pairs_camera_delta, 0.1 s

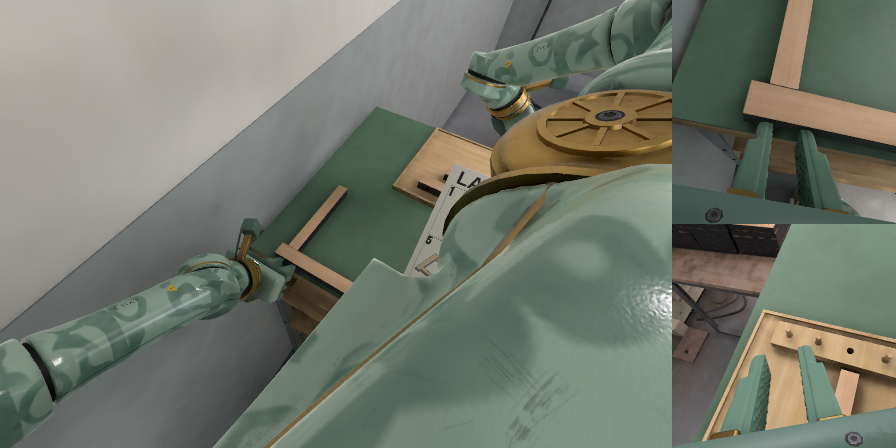R 418 -166 677, 75 44 50, -8 81 -58, 24. L -105 85 661, 36 -1 93, 84 43 -32, 20. Base. Head -52 54. Camera 605, 0 -58 -81

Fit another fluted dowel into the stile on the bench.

R: position x=+45 y=+24 z=+27 rotation rx=-1.1 ry=+9.9 rz=+1.4 | L: position x=+0 y=+0 z=+0 | base forward=+0 left=+0 turn_left=+0.0
